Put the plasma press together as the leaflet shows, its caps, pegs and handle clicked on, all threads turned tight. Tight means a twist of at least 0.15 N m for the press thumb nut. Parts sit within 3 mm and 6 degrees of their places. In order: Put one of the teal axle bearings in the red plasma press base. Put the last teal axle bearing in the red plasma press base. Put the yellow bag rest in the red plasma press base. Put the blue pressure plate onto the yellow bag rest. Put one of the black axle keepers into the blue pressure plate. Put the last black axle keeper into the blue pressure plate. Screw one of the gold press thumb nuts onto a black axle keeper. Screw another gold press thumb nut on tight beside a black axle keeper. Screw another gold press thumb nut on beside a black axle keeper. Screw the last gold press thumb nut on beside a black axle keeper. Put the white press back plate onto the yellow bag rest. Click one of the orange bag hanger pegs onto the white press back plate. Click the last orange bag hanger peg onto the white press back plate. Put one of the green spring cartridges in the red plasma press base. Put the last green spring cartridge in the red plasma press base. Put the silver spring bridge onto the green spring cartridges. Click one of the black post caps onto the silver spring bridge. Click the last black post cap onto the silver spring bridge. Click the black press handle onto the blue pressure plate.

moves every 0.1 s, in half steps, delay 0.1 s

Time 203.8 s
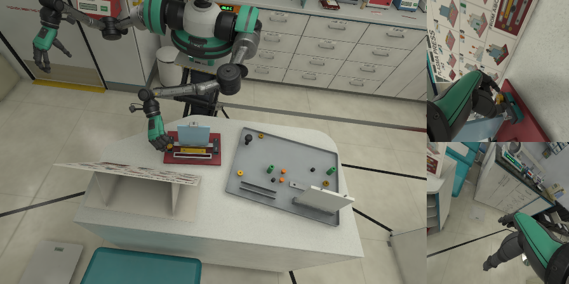C556 R343663453500600500455500411096t515488623i521606624m504606625r487607622l472604602e375670534 L461705380555582487518504598017t515476624i516431625m506456574r490459566l479461559e522647424

hold
hold
hold
L502500499
L504502499t500497500i500501500
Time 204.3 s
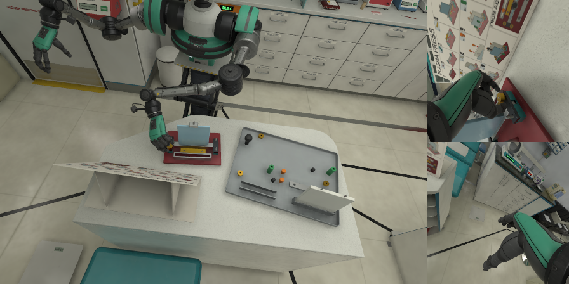C556 R343663453500600500455500411096t515488623i521606624m504606625r487607622l472604602e375670534 L463704380555582487518504598018t515476624i516430625m506456574r490459566l479461559e524647423

L504502499t500495500i500507500
Lt500495500i500509500
Lt500495500i500504500
L500500500500502500500t500499500i500502500
